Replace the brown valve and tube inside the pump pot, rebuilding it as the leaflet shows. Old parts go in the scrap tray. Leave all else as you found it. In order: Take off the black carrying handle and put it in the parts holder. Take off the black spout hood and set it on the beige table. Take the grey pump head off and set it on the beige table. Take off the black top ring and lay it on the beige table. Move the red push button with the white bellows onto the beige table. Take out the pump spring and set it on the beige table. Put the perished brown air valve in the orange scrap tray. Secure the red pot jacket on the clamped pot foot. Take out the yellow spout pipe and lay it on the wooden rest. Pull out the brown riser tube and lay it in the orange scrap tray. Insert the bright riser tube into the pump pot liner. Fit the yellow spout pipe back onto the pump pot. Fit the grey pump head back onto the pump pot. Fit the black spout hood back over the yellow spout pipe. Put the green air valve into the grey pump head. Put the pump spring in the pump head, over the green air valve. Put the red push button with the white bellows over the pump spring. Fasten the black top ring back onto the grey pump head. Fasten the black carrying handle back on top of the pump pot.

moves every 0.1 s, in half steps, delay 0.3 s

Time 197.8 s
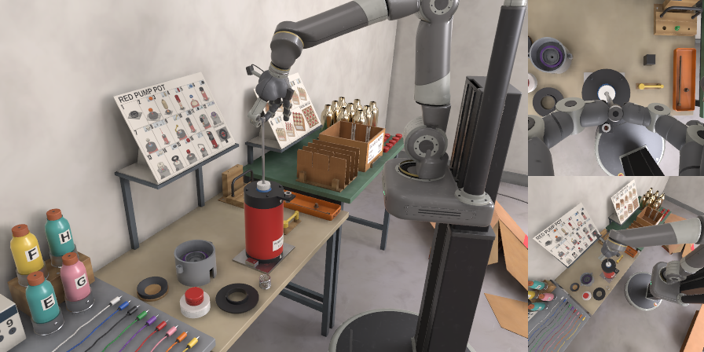C525 R495607579474593528558492581011t500481657i530599675m500515659r470598675e608518559

R500586500488500484500
R502588501488500482500e434516529
R500588500488500482500
R499588502488500482500
R502584501488500482500
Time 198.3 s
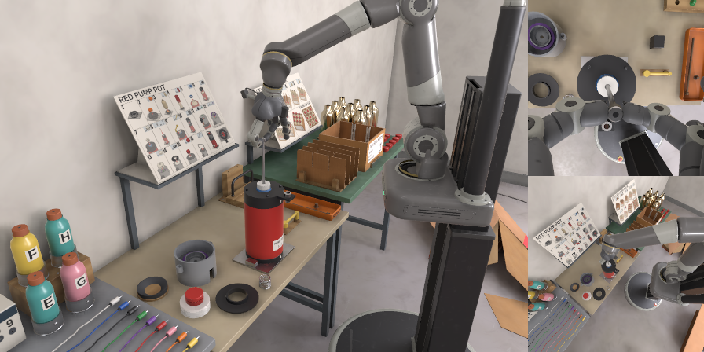C525 R496628579488597519557491582011t500481657i530599675m500515659r470598675e592521565

R502572501489500487500
R500560500493500490500
R501542498
R501530498499500498500
R502522501
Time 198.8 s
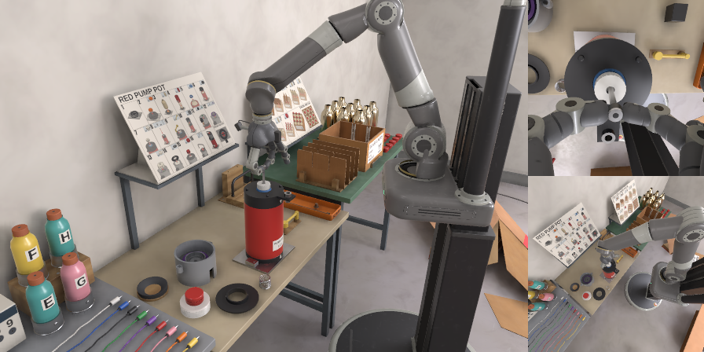C525 R496650579503600509556491583011t500481657i530599675m500515660r470598675e575528572

R502518501t500504499i500499500m500493497r500499500
R500510500t500501500m500498499
Rt500499500i500501500m500501500r500501500
Rt500498500i500501500m500502500r500501500
Rt500497499m500503499
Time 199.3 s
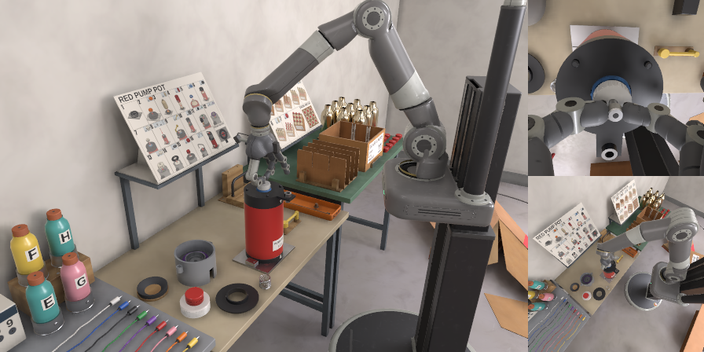C525 R496658578506600508555490583011t500481657i530598675m500515660r470597676e571530573

Rt500496500m500504500
Ri500501499m500504500r500501499
Ri500513492r500513492
Ri500516490m500502500r500516490
Ri500516489r500516489
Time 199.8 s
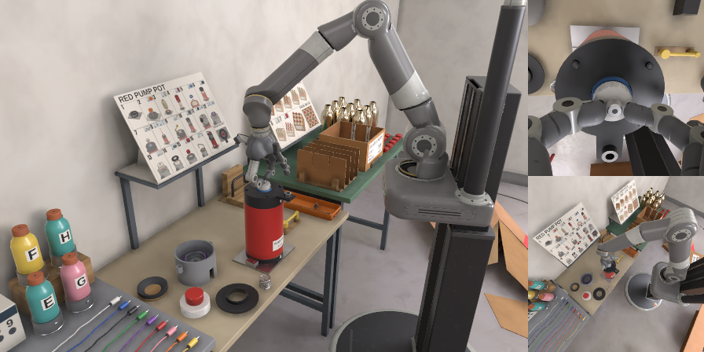C525 R496658578505600508555490583019t500477657i530599675m500519660r470598675e572530573

Ri500514489r500514489
Ri500510492r500511492
Ri500507494r500507494
hold
Rr500502499
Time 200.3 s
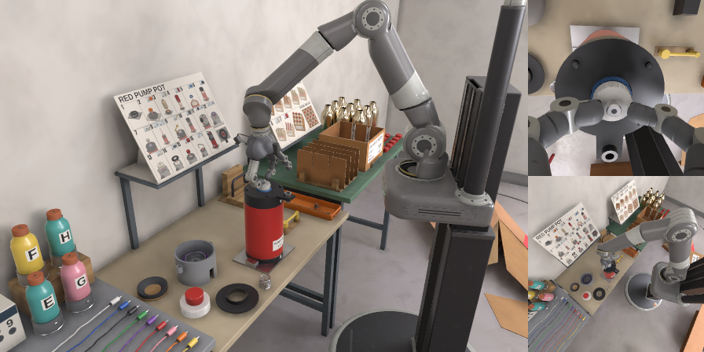C525 R496658578505600508555490583023t500476658i530619661m500522660r470619661e572530573

hold
R500492500
R500482500
R500466500
R500456500
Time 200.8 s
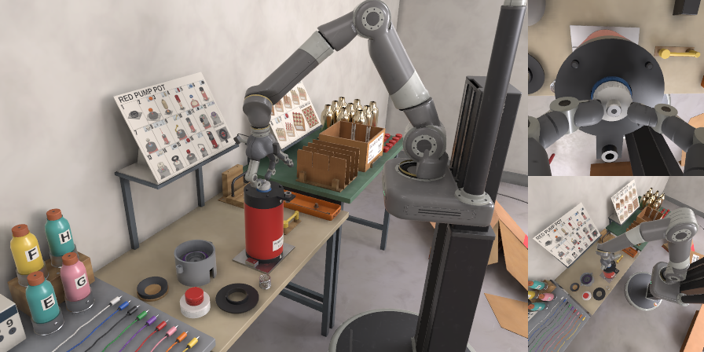C525 R496657578506600508555490583023t500475658i530624657m500522660r470625657e572530573

R500462500
R500476500
R500490500
hold
hold
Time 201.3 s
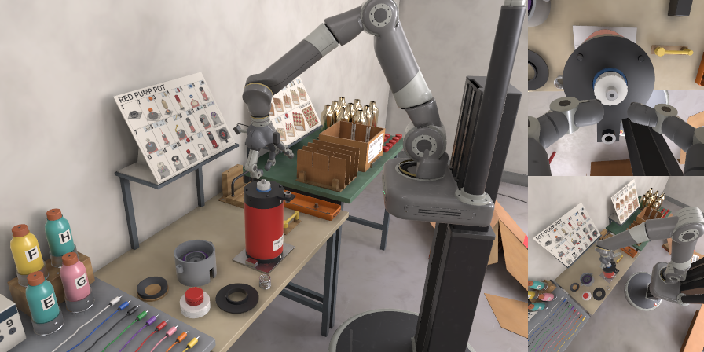C525 R496648578505600508555490583023t500475658i530624657m500522660r470625657e576527571

Rt500500501m500501501
Rt500493508m500508507
Rt500474518m500529518
Rt500449519m500546518
Rt500446511m500552510
Rt500457501
Rm500522497
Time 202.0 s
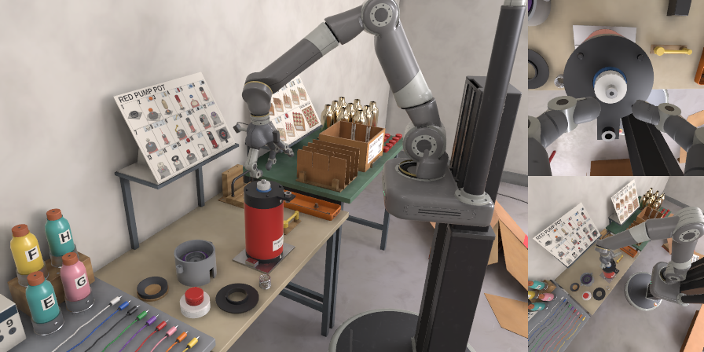C525 R496648578505600508555490583057t500461671i530624657m500541674r470625657e576527571

Rt500489497
hold
R502498501t500502499m500497499
R503488505500496500500t500511500m500488500
R506482510500488500500t500511499m500488500
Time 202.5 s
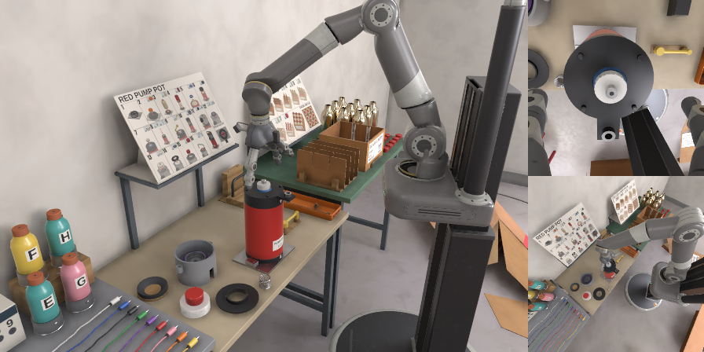C525 R496648578505600508555490583152t500409677i530624657m500589678r470625657e576527571

R514488525498470499500t500510499m500495500
R523502537496454499500m500496499
R526512547496446499500t500498501i500499501m500495501r500499501
R529514552496440499500t500498500i500501500m500498500r500499500
R529516552496438499500t500499500m500499500r500500499e524496527
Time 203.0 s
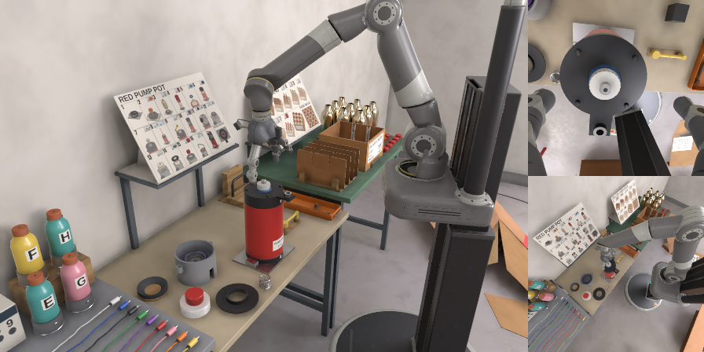C525 R498646582504600508541491591133t500421676i530624657m500577678r470625657e581525572

R529516552496438499500t500504501i500498502m500493501r500499501
R531516554494440498500t500504500i500499500m500501500r500501499
R529516552494440498500t500504500i500499501m500496500r500500501
R529518552496438499500t500501499i500502499m500504499r500501499
R529518552496438499500t500500499
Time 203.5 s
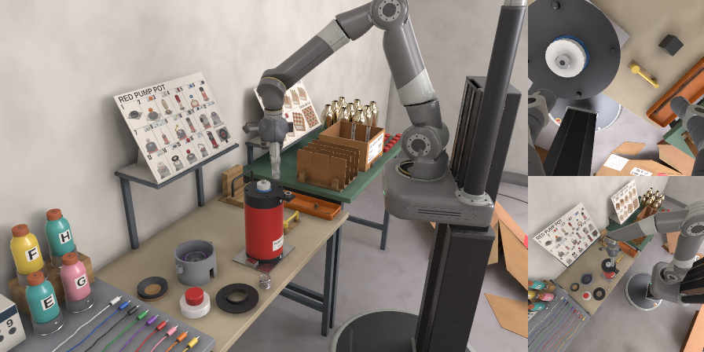C525 R507650596501600505483495598127t500421677i530624658m500571679r470624657e586524579

R528516547496438499500
R525516544498438499500
R522516539498438499500
R521516535498440499500i500502498
R518516532498440499500
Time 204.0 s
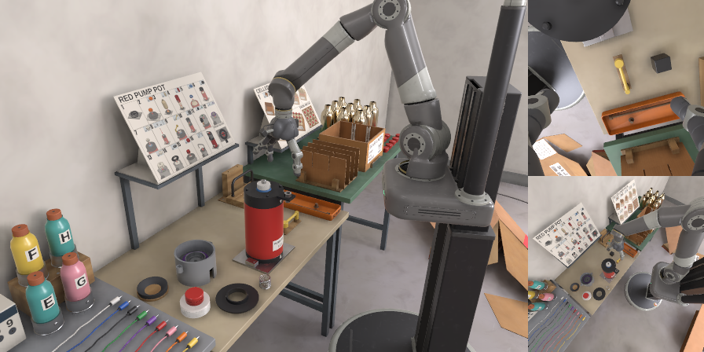C525 R515655610500600501430499572128t500423676i530623658m500574678r470625657e589525586

R517516530500438500500
R515516529500438500500e510508532
R514516525500438500500
R514516525500440500500
R513516522500440500500
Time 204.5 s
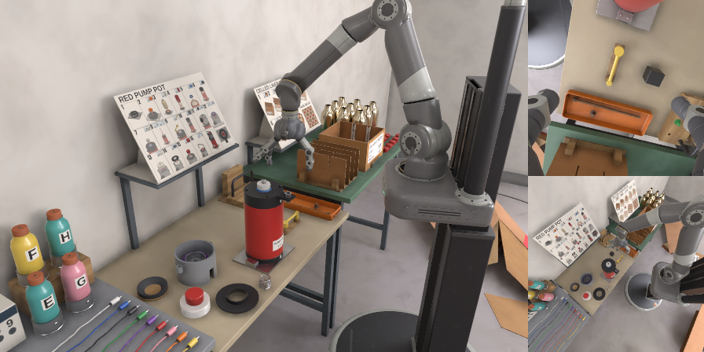C525 R520659619500600500402500520128t500424676i530623659m500574678r470625656e592527593

R513518520500438500500
R511522522499438502500
R511526522499440502500
R512532518500440500500
R508546515500438500500
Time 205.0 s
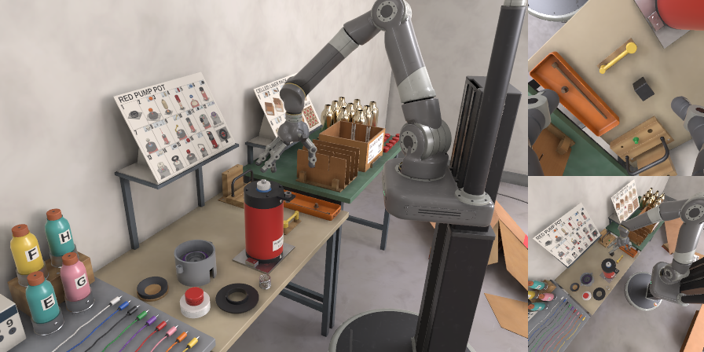C525 R524664625500600499408499461128t500424676i530623659m500574678r470625656e594530601

R504562509500444500500
R498582499502464501500e472542550
R491596487502486501500
R487602478
R486602477501500502500
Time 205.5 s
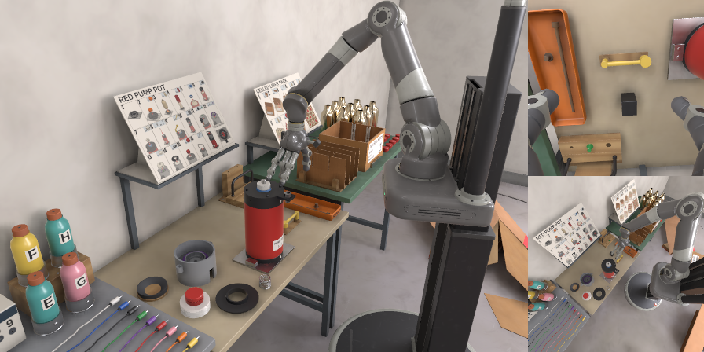C525 R526677629500600499443499418128t500424676i530623659m500574678r470625656e591538614

R489596480
R490584483
R493560490
R497538495
R501516498500500500500
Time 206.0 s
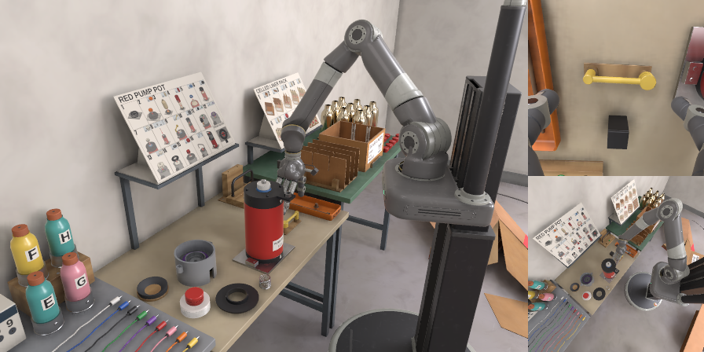C525 R523705624500600499446499416128t500424676i530623659m500574678r470625656e574553621

hold
hold
hold
hold
R499506502
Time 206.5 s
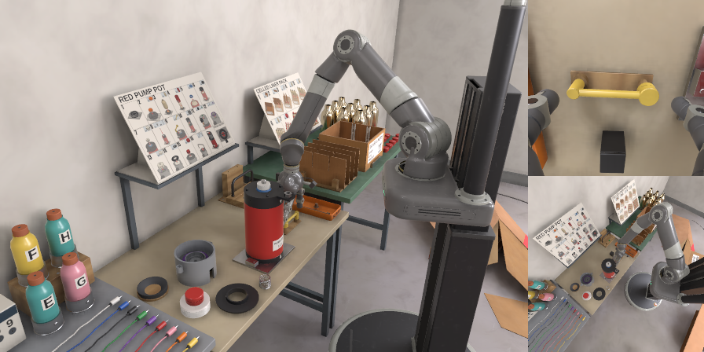C525 R522712623500600499446499416128t500424676i530623659m500574678r470625656e570557622

R499512502
R500520500
R500524500
R498522499
R500514500
R502508499
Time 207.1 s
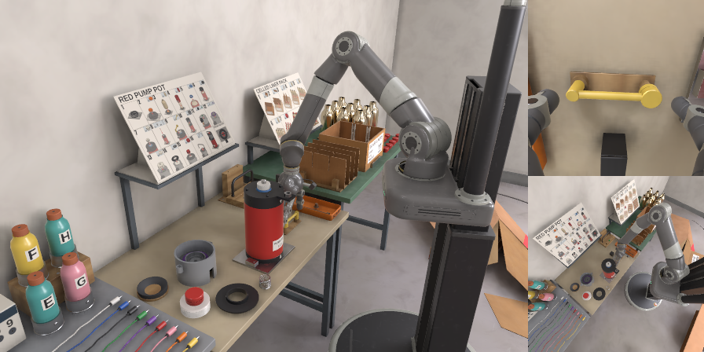C525 R522715623500600499446499416128t500424676i530623659m500574678r470625656e568560622

R501502498
hold
Rt500504500i500502498m500496500
Rt500512500m500488500
Rm500488500
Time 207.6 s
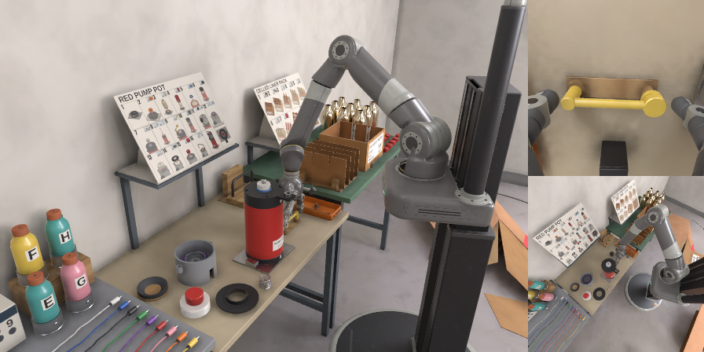C525 R522718623500600499446499416128t500424676i530623659m500574678r470625656e567561623

Rt500509500m500495500
R500500500t500496500m500498500r500500501
Rt500499501i500501499m500491501r500497503
Rt500504501i500497503m500486501r500493506
Rt500508502i500493506m500486501r500493506
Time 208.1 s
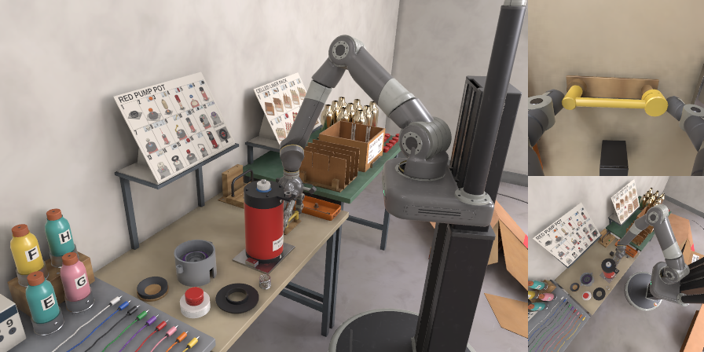C525 R522718623500600499446499416113t500430676i530622659m500567678r470625656e567561623

Rt500511501i500491507m500485500r500492506
Rt500512501i500492506r500492506
Ri500494505r500492506
Rt500510501i500495503r500492505
Rr500492505
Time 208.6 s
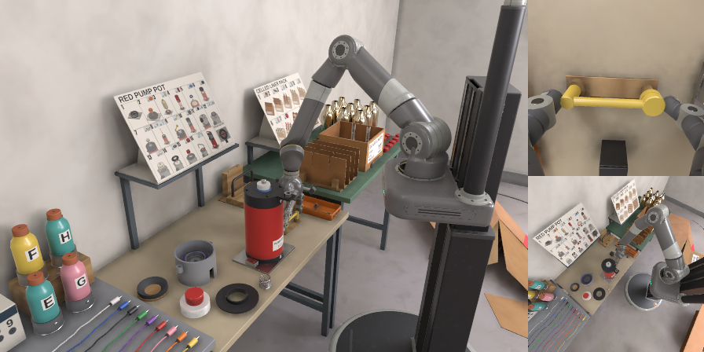C525 R522718623500600499446499416111t500429676i530613667m500563678r470615665e567561622

R500498500r500492505
R500488500t500510501r500492505
R500474500r500492504
R503450505
R507428510
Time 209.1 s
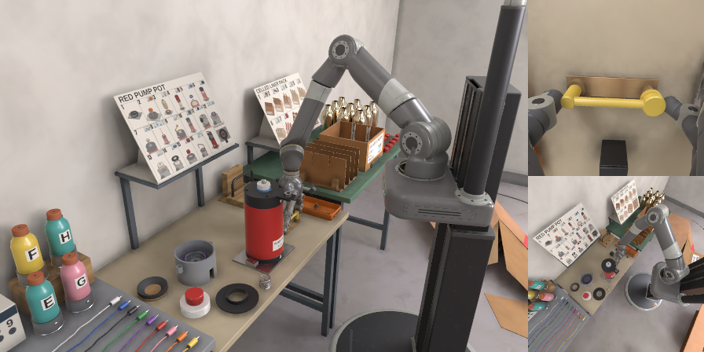C525 R522717623500600499446499416111t500429676i530602674m500563678r470603673e567560622

R510412515m500484500r500497501
R512404516500502500500
R513400514500512500500
R517400507498524499500
R521408498498540499500e556446455
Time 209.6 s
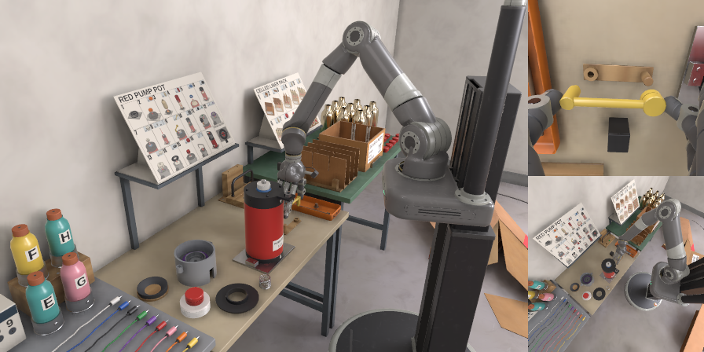C525 R524697626499600499445499416111t500429676i530602674m500563678r470595676e581547619

R524418490499554498500e546448446
R519428483499560498500
R515436475498560499500
R509442467498560499500
R502442457499560498500
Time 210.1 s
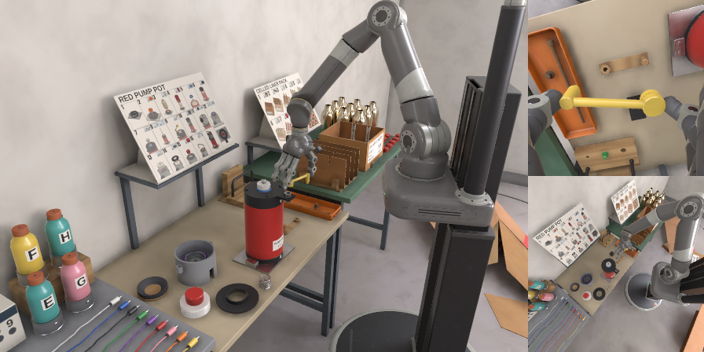C525 R529673625499600500417499445111t500429676i530602674m500563678r470595676e594531604

R484446439499556498500
R467452426498550499500
R458458418498544499500
R455462417500540500500
R455464417500538500500
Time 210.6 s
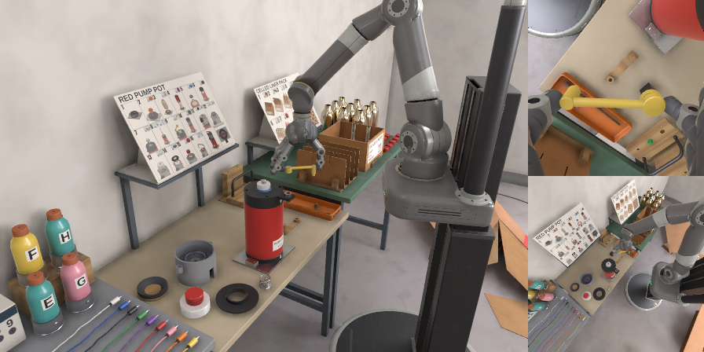C525 R527657610499600500400499496111t500429676i530602674m500563678r470595676e598523586

R455464417498536499500
R453462416498536499500
R453464416498538499500
R455468421498536499500
R460478429499532502500
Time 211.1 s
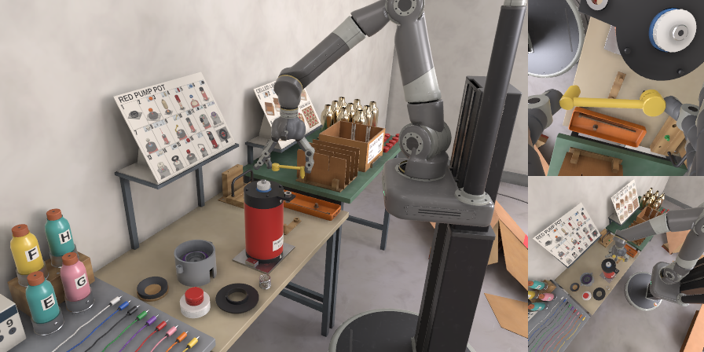C525 R514647587499600501406499533111t500429676i530602674m500563678r470595676e595521576

R474504453499520502500e479508507
R489530480498508499500
R496536499
R500528500499500502500
R502512499
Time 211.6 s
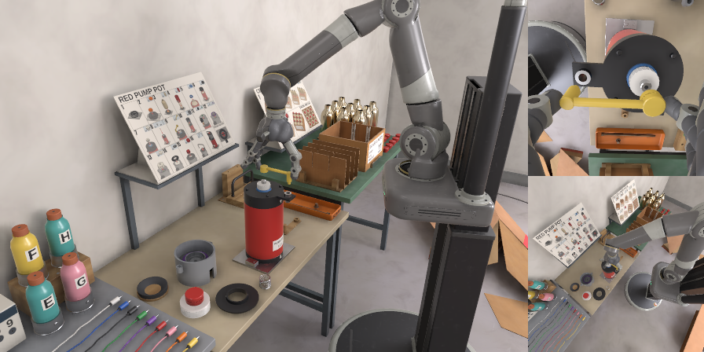C525 R505645572499600501417499555111t500429676i530602674m500563678r470595676e589523576

hold
R499500502
hold
hold
hold
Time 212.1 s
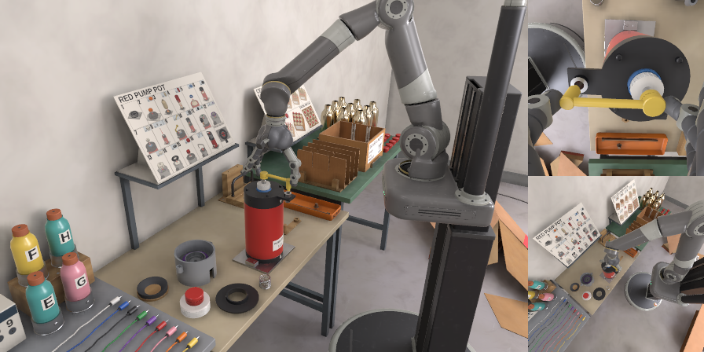C525 R505649572499600500417499555111t500429676i530602674m500563678r470595676e587524577

hold
R500504500501502498500
R499510502
R499512502
R499510502
R500508500
R500508500
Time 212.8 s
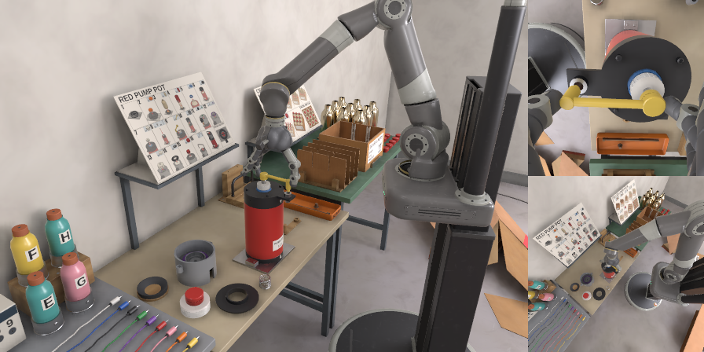C525 R505650572499600501417499556111t500429676i530602674m500563678r470595676e586524578

R500508500
R500506500
R500504500
hold
hold
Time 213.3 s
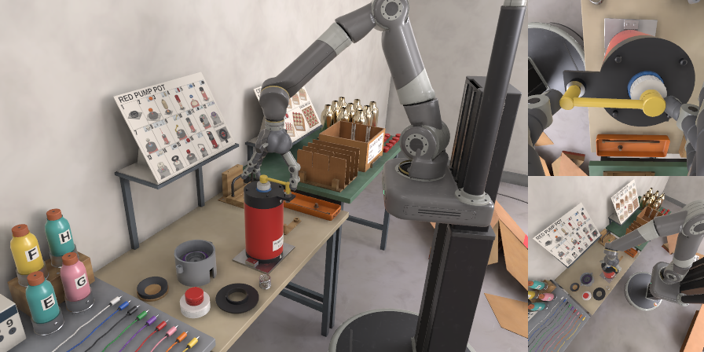C525 R505653572500600501417499556111t500429676i530602674m500563678r470595676e584525579

Rt500510501i500506497m500487500
Rt500504500i500503499m500494500
Rt500499500i500499500m500501500
Rt500498500i500497502m500501500
Rt500497500m500502500
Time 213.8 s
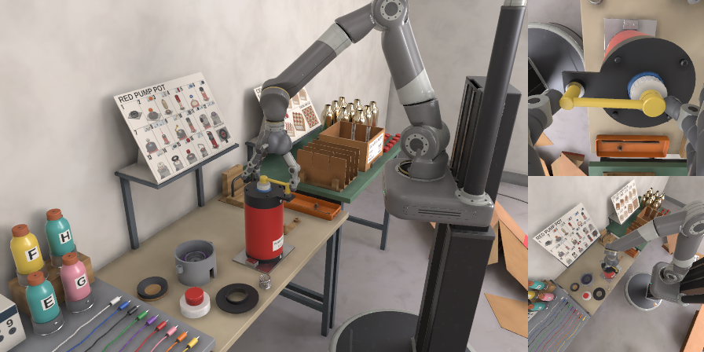C525 R505653572499600501417499556111t500429676i530604673m500563678r470595676e584525578

Rt500497501m500503501
Rt500496501i500506497m500505500r500505497
Ri500510494m500508500r500515492
Rt500498500i500516489r500517491
R500490500t500500499i500511492r500516490
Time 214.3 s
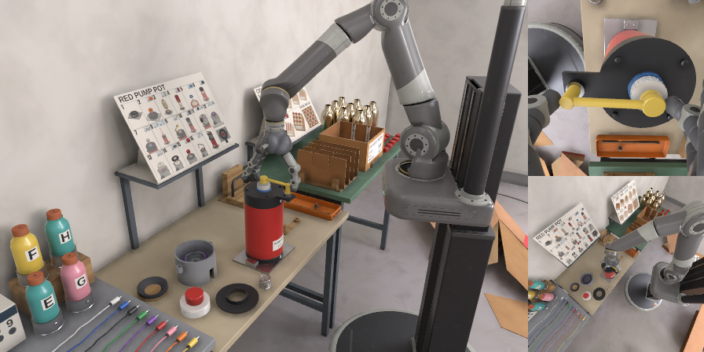C525 R505653572499600501417499556119t500425676i530602674m500567678r470595676e584525579

R500478500t500498499i500508494m500506500r500514490
R488476497502504501500t500490500i500508493m500512500r500512491
R470482489502510501500t500490500i500508493
R447510483501518498500r500504497
R431542479500522500500
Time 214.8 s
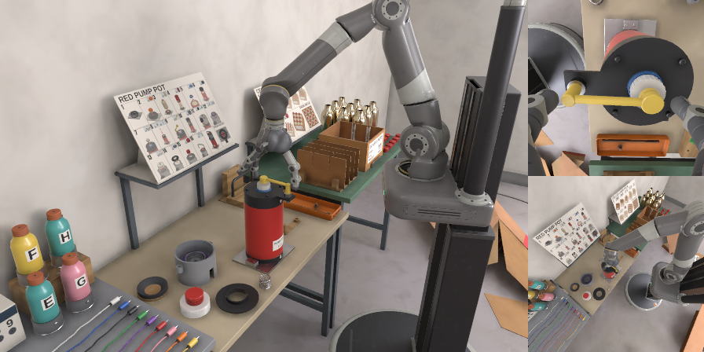C525 R504650572499600501417499556133t500421676i530618663m500577678r470618662e586524577

R422562474499524502500i500505496
R421564472501526502500r500501499
R423564472501526502500i500503497
R423564472501524502500r500502498
R422564474501524502500e424562489
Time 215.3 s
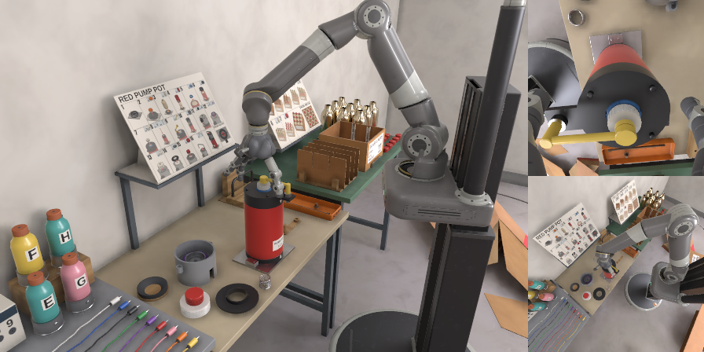C525 R487658567500600501430499571150t500413676i530623659m500586678r470623658e565535580

R422562474501526504500e427566486
R422562474501526504500e433568479
R423564472501524504500e435574472
R423564472503524505500e438578468
R420562474503526505500
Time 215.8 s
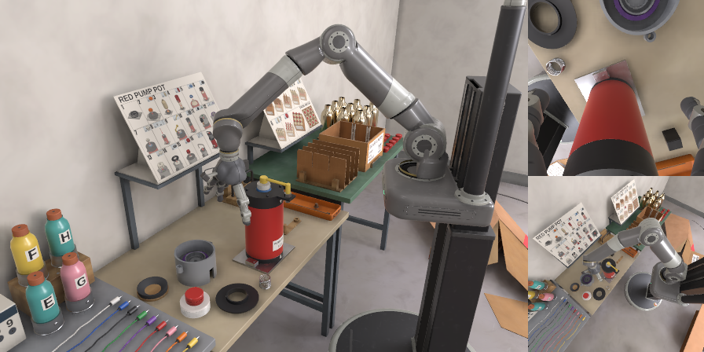C525 R466676560501600502450498586150t500412676i530625657m500586678r470623659e544554577

R425558477501524504500
R432556477501520504500
R447542481501516504500
R466526488499512502500
R483512495
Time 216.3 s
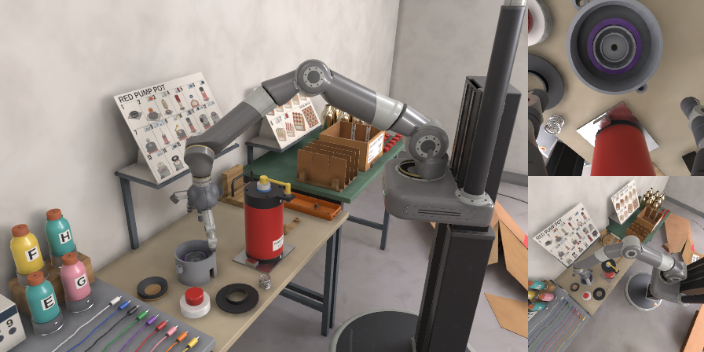C525 R445693553500600504471496596150t500412676i530625657m500586678r470623659e528578567

hold
hold
hold
hold
hold
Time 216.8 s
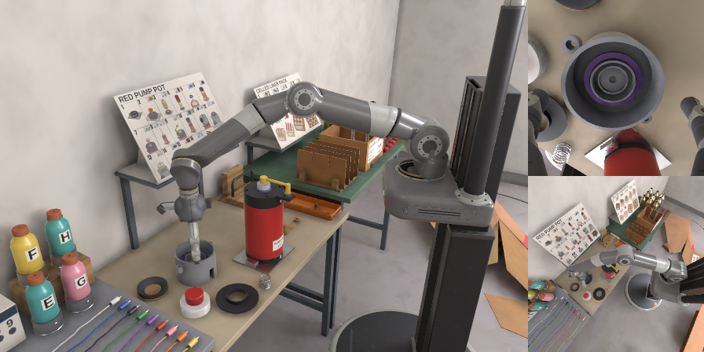C525 R438698551500600504478496598150t500412676i530625657m500586678r470623659e525585565

R500508500
R500520500
R500534500
R500540500
R500536500
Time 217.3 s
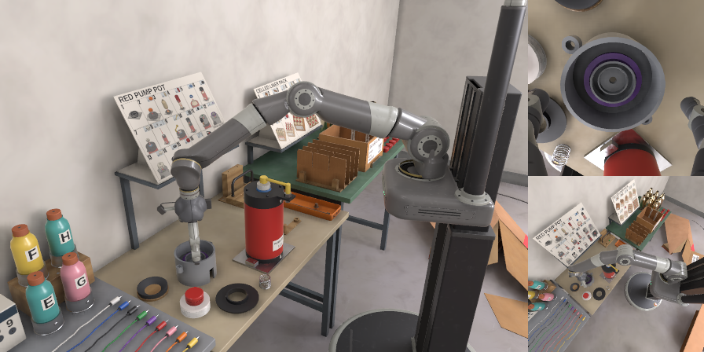C525 R438700551500600504478496597150t500412676i530625657m500586678r470623659e525586565

R498524501
R499512502
hold
hold
Rt500504500m500496500r500502498
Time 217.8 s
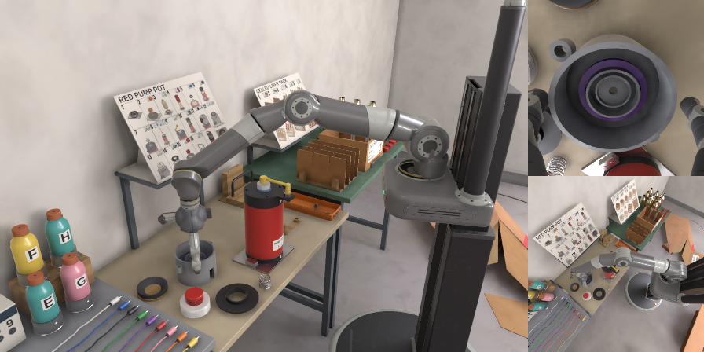C525 R438708551500600504478496598150t500412676i530625657m500586678r470623659e523591564

Rt500512500m500488500
Rm500488500
Rt500509500m500489500
Rt500499501i500499501m500493501
Rt500511504i500494505m500474503r500499500
Rt500525504i500493506m500456501r500496503
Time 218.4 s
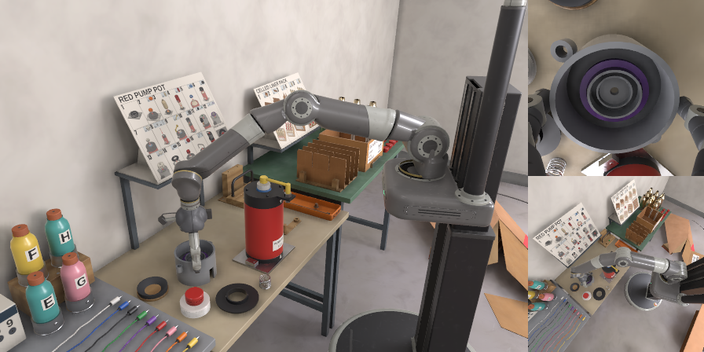C525 R438708551500600504478496597132t500421676i530625657m500576678r470622660e523591564

Rt500532504i500492506m500452499r500493505
R501502498t500535503i500492506m500450497r500494504
Rt500535502i500492506r500497502
Ri500492505r500499500
Rt500533502i500492505
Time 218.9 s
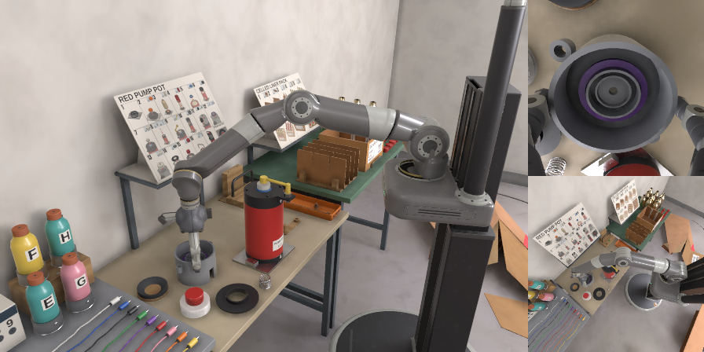C525 R438708551500600504478496598128t500421677i530617663m500572679r470611668e523591565

Ri500492505m500449497
R500498500i500492505r500504497
R500488500i500492504
R502472499i500493503
R510446494
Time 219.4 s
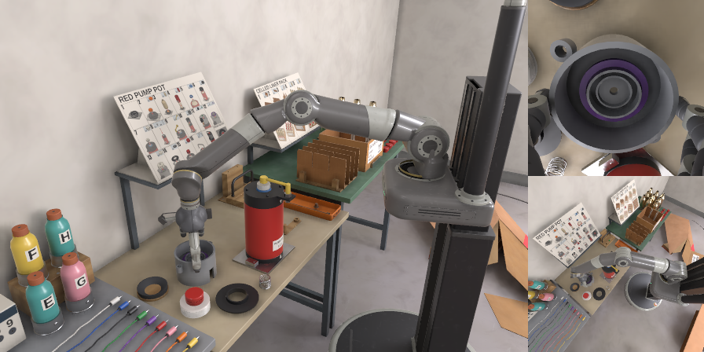C525 R438708551500600504478496598128t500421677i530605671m500573678r470603674e523591565

R520424489i500496502
R523408484e531424502
R528402483e532426505
R527400485
R527400485
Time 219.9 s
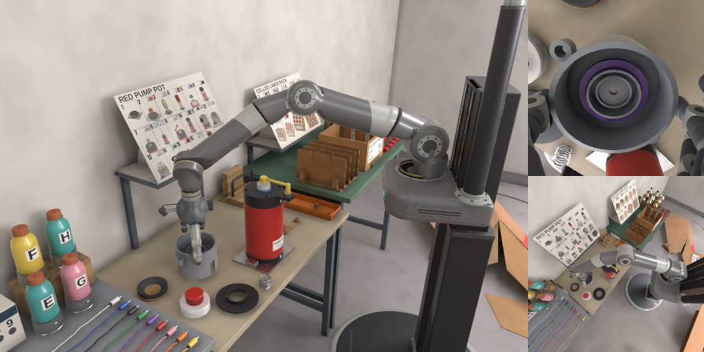C525 R441695549499600504478496597128t500421676i530595676m500572678r470602674e528577565

R528400483
R529400485
R533402495
R538404504
R544406514e552440514
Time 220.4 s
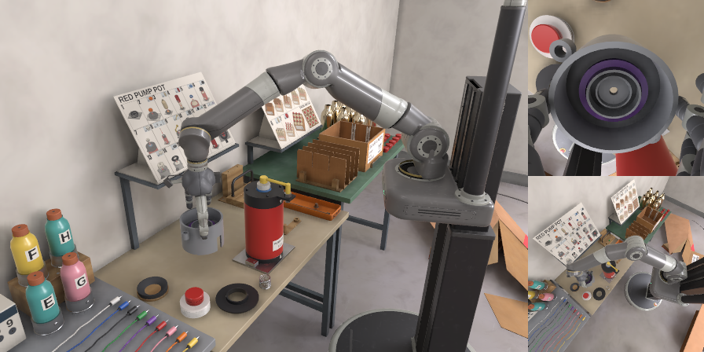C525 R448667545499600504478496597128t500421676i530594677m500572678r470602674e539558564

R547408524501502498500e555442517
R549414534e560446517
R553420540
R557426547
R560432554499502498500
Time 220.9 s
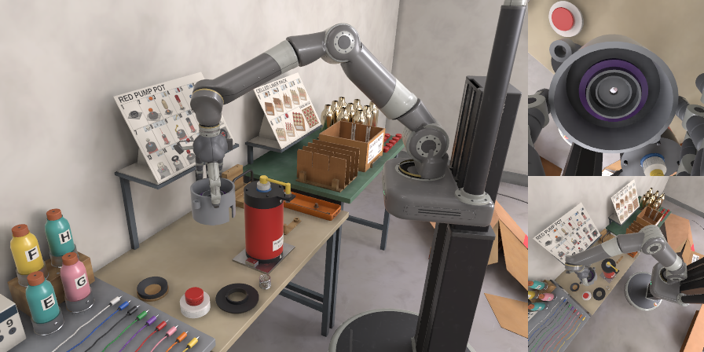C525 R460642548498600504479495598128t500421676i530594677m500572678r470602674e554541567

R564446559
R569462565
R574478568
R576492569
R570506563501502498500
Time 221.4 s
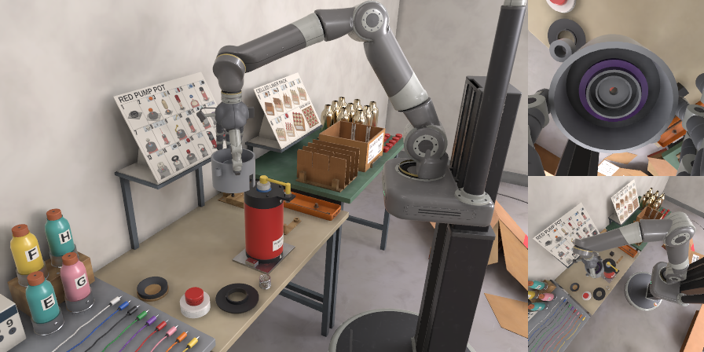C525 R477624562498600504480496598128t500421676i530594677m500572678r470602674e575528570

R558516552
R533524530
R511524511
R501516502
hold
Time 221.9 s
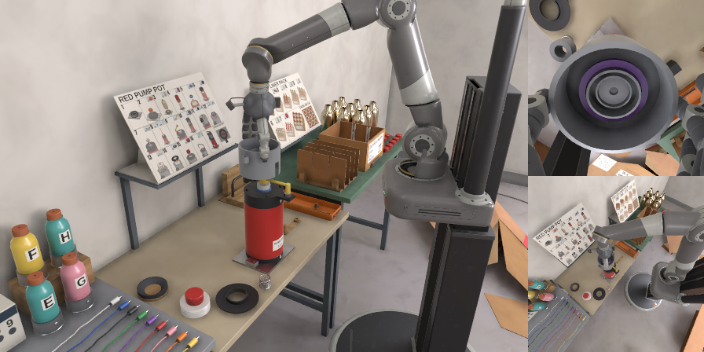C525 R495625578499600504480496598128t500421676i530594677m500572678r470602674e588522570

hold
hold
R498508499498502499500
R498518499
R500528500
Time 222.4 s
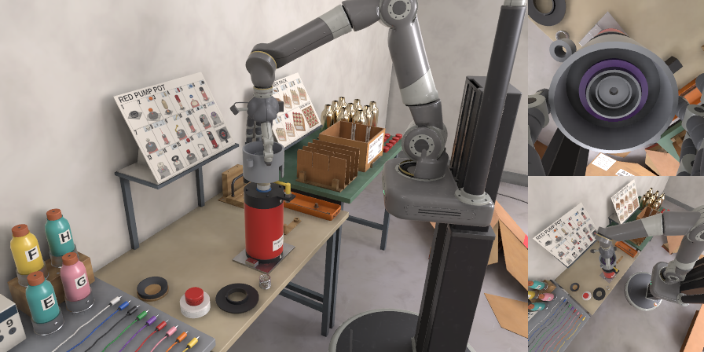C525 R496628578499600504480496598128t500421676i530594677m500572678r470602674e588522570

R500534500
R500536500
R500536500
R500528500
R500520500
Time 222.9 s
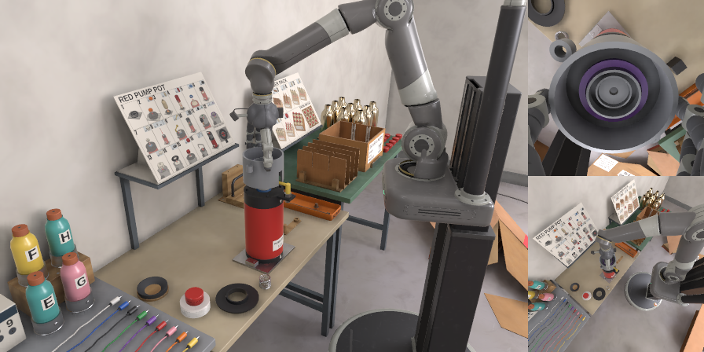C525 R495635578500600503481497598128t500421676i530594677m500572678r470602674e584524571

R502516499
R502516501
R500518500
R500522500
R499522502
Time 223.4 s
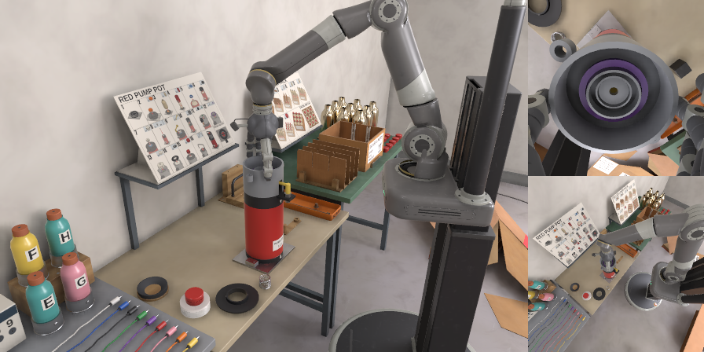C525 R496641578499600503481497598128t500421676i530594677m500573678r470602674e582525572

hold
R498516499
R498512499
R500506500
R500502500
